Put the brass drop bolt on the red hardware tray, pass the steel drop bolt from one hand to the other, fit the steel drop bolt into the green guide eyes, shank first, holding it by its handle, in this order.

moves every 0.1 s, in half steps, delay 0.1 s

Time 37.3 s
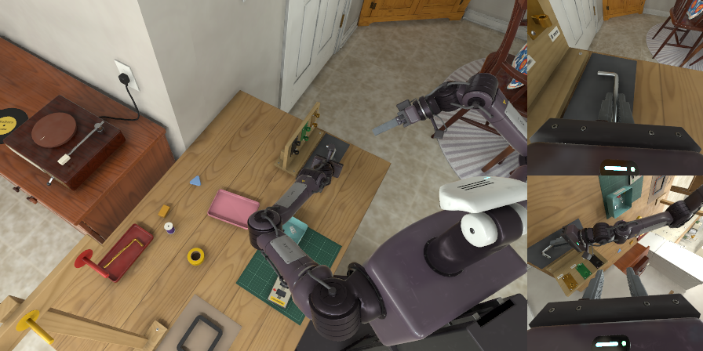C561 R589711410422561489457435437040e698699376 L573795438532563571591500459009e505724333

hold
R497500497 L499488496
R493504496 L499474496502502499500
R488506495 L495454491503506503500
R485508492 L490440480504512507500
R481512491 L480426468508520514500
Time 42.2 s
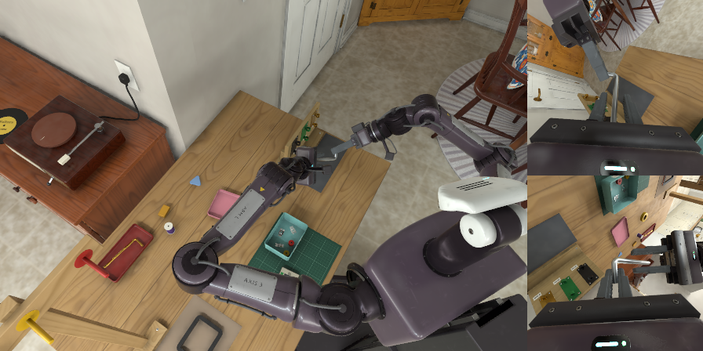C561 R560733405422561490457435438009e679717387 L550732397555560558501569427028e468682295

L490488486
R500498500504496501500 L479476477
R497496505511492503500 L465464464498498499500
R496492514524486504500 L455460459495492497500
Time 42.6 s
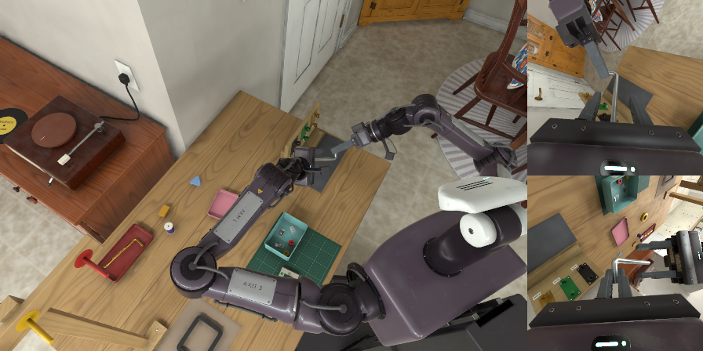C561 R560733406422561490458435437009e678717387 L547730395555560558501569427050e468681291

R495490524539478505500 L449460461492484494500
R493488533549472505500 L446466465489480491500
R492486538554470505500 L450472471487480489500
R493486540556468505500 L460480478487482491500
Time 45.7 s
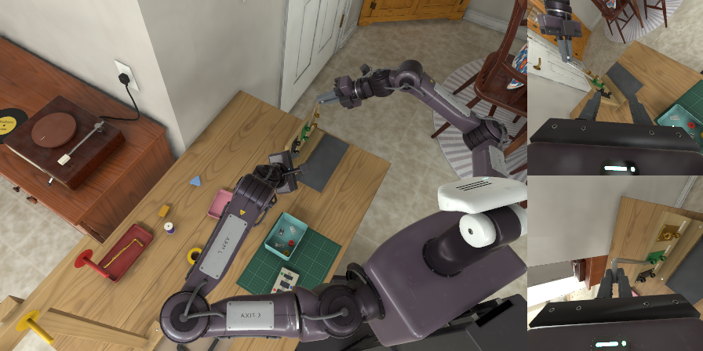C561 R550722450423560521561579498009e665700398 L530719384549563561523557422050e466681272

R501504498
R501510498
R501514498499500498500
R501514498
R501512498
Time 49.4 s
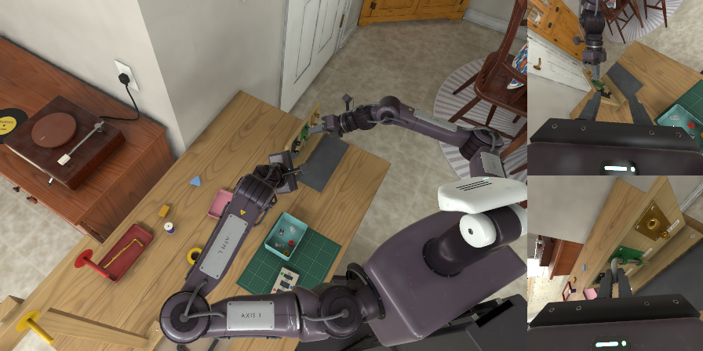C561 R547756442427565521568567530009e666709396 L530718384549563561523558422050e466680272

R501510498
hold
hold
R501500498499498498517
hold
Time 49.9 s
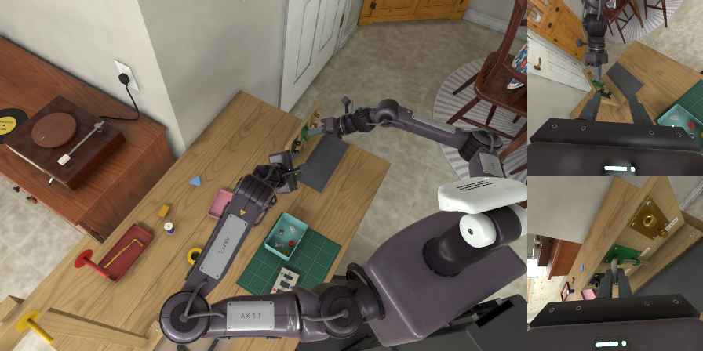C561 R547759443427565521568567530009e666710396 L530718384549563561523558422050e466680272

hold
hold
hold
R502498499
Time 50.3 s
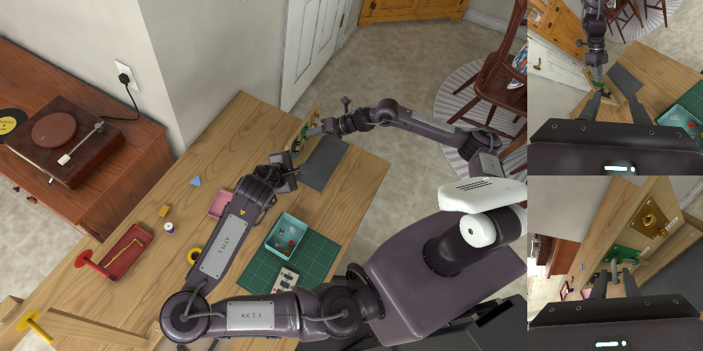C561 R547759442427565520568566531026e666710396 L530719384549563561524558422050e466680272

R504496499
R510492497
R519482493502500501524
R530472489
R544462487500500500500
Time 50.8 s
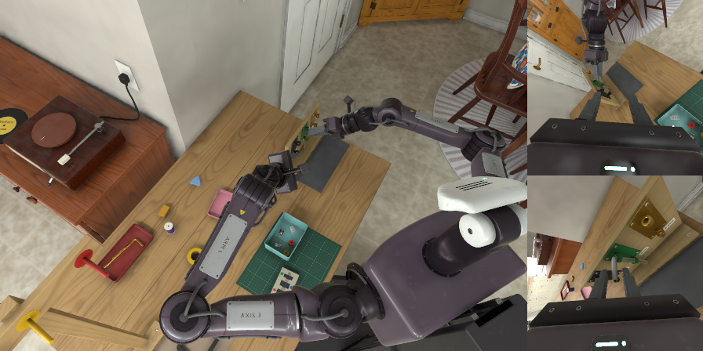C561 R550756442427565521568566531026e668709395 L530719384549563561523557422050e466680272

R554452485
R558448483
R557448482
R546458485
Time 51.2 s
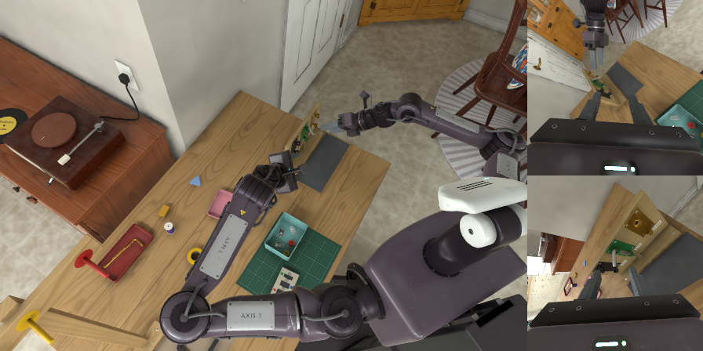C561 R561746438427565521568566531050e678705392 L530718384549563561523558422050e466680272

R530472489
R517484493
hold
hold
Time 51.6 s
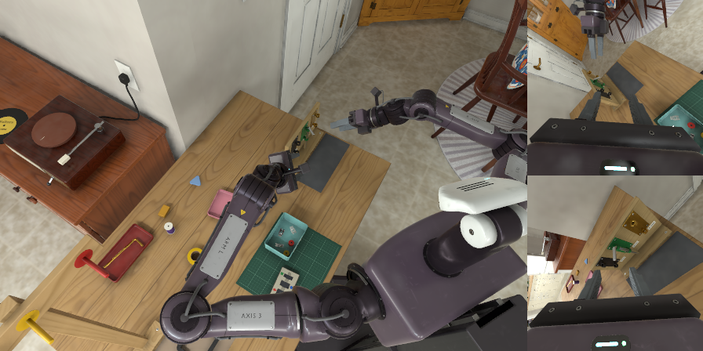C561 R567741437427565521568566531050e684701388 L530718384549563561523558422050e466680272

hold
hold
hold
hold
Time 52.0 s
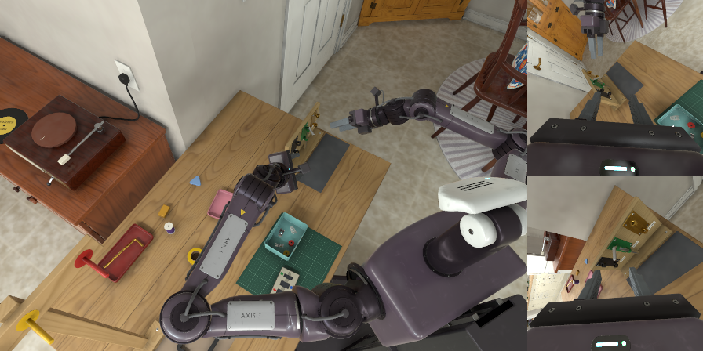C561 R567741437427565521568566531050e684701388 L530719384549563561523557422050e466680272

hold
hold
hold
hold
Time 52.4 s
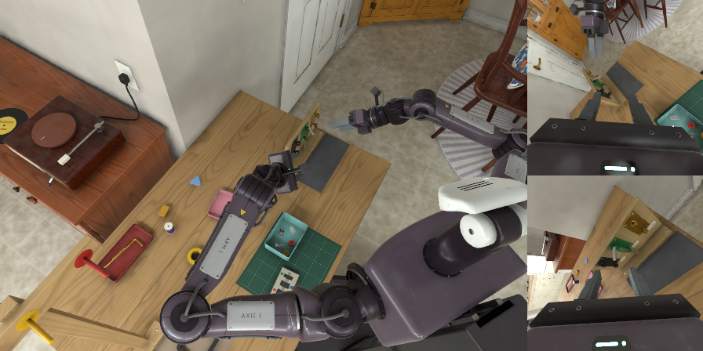C561 R567741437427565521568566531050e684701388 L530718384549563561523558422050e466680272

done
